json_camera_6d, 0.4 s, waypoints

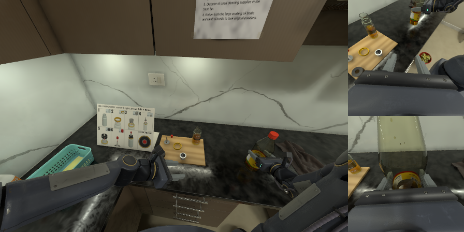R 466 202 643, 3 -28 96, 100 1 -3, 74. L 18 225 487, 75 28 60, 40 53 -75, 52. Base. Camera 679, 0 -81 -59
{"right": {"position": [0.466, 0.202, 0.643], "rotation": [0.002, -0.959, -0.283, 1.000, 0.010, -0.027], "gripper": 0.074}, "left": {"position": [0.018, 0.225, 0.487], "rotation": [0.523, -0.804, -0.285, 0.404, 0.527, -0.747], "gripper": 0.052}, "base": [0.000, 0.000, 0.000]}

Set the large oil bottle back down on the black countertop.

{"right": {"position": [0.465, 0.207, 0.645], "rotation": [-0.005, -0.959, -0.284, 1.000, 0.002, -0.022], "gripper": 0.071}, "left": {"position": [0.017, 0.225, 0.486], "rotation": [0.523, -0.803, -0.285, 0.404, 0.528, -0.747], "gripper": 0.052}, "base": [0.000, 0.000, 0.001]}
